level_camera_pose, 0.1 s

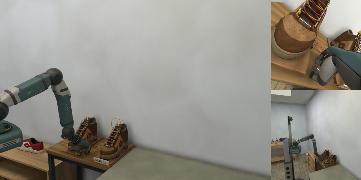R -333 879 1673, 0 100 0, 72 0 69, 4, tips 17 33 107, 18 61 108, 7 43 69. Camera 876, 0 25 97, 100 0 0
R417720668500600500572500569004t500500500i500500500m500500500

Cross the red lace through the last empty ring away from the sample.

Rm500500504
